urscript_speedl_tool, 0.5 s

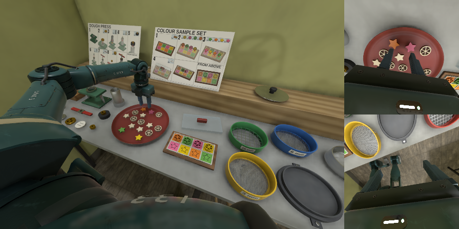R 377 261 32, 0 100 0, 87 0 -49, 110. L -148 422 552, -1 100 -1, 90 1 -44, 43. Base. Head 30 42. Camera 483, 0 67 74, 100 0 0

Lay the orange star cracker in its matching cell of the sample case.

speedl(in_tool([0.000, 0.000, 0.000, 0.00, 0.00, 0.00]), a=5) # right
rq_move(0) # right
speedl(in_tool([0.006, -0.033, 0.031, -0.01, 0.00, -0.03]), a=5) # left
rq_move(154) # left
set_base([0.000, 0.000, 0.000])
set_head([0.00, 0.00])
